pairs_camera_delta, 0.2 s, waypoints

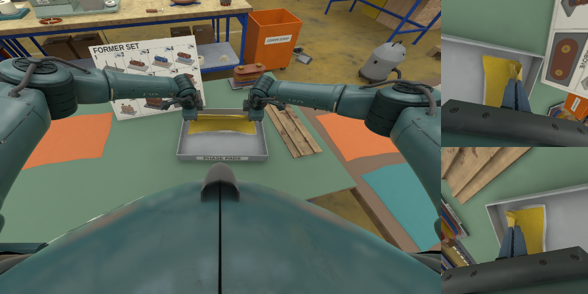R 129 -133 707, 1 20 98, 0 98 -20, 2. L -109 -136 708, 1 20 98, 0 -98 20, 2. Base. Head 0 55. Camera 1418, 0 -57 -82

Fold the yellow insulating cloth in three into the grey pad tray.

R: position x=+0 y=+14 z=+3 rotation rx=-0.1 ry=-0.1 rz=+0.1 grip=+1 | L: position x=+0 y=+13 z=+3 rotation rx=+0.2 ry=-0.2 rz=+0.1 grip=+1 | base forward=+0 left=+0 turn_left=+0.0 | head pan=+0.1 tilt=+0.0
